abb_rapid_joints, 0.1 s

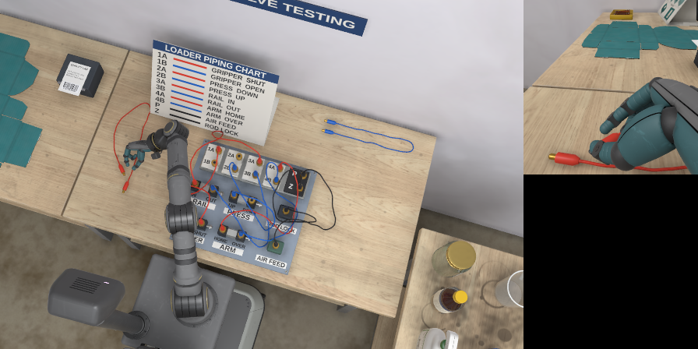R joints -21 48 4 67 53 80 -54, 415 340 75, -69 15 -71, 22 97 -1, 4, tips 13 27 104, 13 50 105, 6 37 62. Torso joints 493. Base. Camera -35 -222 1957, 28 7 -96, 30 -95 2
MoveAbsJ [-21.2,47.7,4.1,66.8,52.8,80.2,-53.9], vmax, fine, tool0;
g_MoveTo 4.2;
Set_thumb [12.9,26.5,103.7];
Set_index [13.2,49.8,104.6];
Set_middle [5.6,37.0,61.8];
Set_torso [493.5];
Set_base [0.0,0.0,0.0];

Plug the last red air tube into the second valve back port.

MoveAbsJ [-18.6,59.3,5.9,57.6,55.9,86.2,-50.9], vmax, fine, tool0;
g_MoveTo 2.7;
Set_thumb [12.9,27.2,104.0];
Set_index [13.2,50.8,105.1];
Set_middle [5.5,37.0,62.1];
Set_base [0.1,0.1,0.0];
